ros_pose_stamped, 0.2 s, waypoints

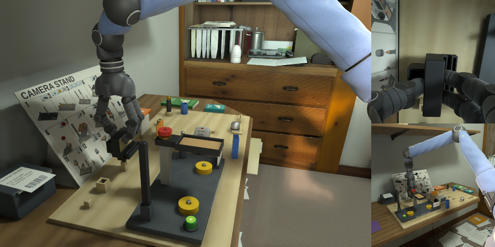R 678 -683 136, -2 3 -100, -66 75 3, 18, tips 0 -21 176, 15 20 178, -15 20 178. Base. Camera 913 -4 461, -51 -77 -39, -83 56 0
pose: {position: {x: 0.6781, y: -0.6834, z: 0.1360}, orientation: {x: 0.355, y: -0.935, z: -0.016, w: 0.005}}
gripper: {position: 0.0183}
thumb: {thumb_x: 0.0000, thumb_y: -0.0211, thumb_z: 0.1758}
index: {index_x: 0.0152, index_y: 0.0197, index_z: 0.1780}
middle: {middle_x: -0.0152, middle_y: 0.0198, middle_z: 0.1779}
base: {forward: 0.0000, left: 0.0000, turn_left: 0.000}

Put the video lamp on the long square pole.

pose: {position: {x: 0.6565, y: -0.6790, z: 0.1560}, orientation: {x: 0.356, y: -0.935, z: -0.013, w: 0.004}}
gripper: {position: 0.0041}
thumb: {thumb_x: 0.0000, thumb_y: 0.0082, thumb_z: 0.1604}
index: {index_x: 0.0152, index_y: -0.0053, index_z: 0.1670}
middle: {middle_x: -0.0152, middle_y: -0.0031, middle_z: 0.1681}
